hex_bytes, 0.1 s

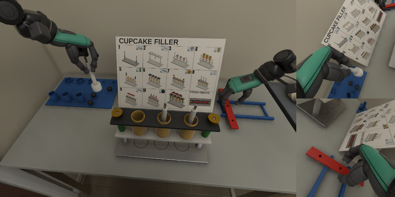R 342 471 392, 0 100 -1, -100 0 10, 39, tips 15 20 124, 23 74 125, 7 73 125, -10 40 66, -21 40 59. L -198 278 382, 0 100 0, -70 0 -72, 4, tips 16 -38 124, 24 -55 125, 6 -59 126, -10 -42 56, -22 -42 51. Base. Head 11 43. Camera 1321, -1 75 66, 100 2 0

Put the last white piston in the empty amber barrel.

8008008008008008009998008008008008008008008008008008008008008008009267D57938008108C7FFF800800800800800800800800800800800800800800800800800800800800
